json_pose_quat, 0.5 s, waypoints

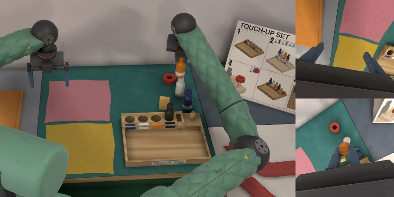R 913 -531 1021, 33 -10 -94, -29 -96 0, 23. L 799 -39 1017, 0 0 -100, 0 -100 0, 110. Base. Camera -585 -182 2127, 75 -11 -65, -11 -99 5
{"right": {"position": [0.913, -0.531, 1.021], "rotation": [0.027, 0.974, -0.145, 0.174], "gripper": 0.023}, "left": {"position": [0.799, -0.039, 1.017], "rotation": [0.001, -1.000, 0.000, 0.001], "gripper": 0.110}, "base": [0.000, 0.000, 0.000]}

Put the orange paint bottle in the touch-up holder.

{"right": {"position": [0.776, -0.437, 1.004], "rotation": [0.001, 0.985, -0.017, 0.173], "gripper": 0.000}}
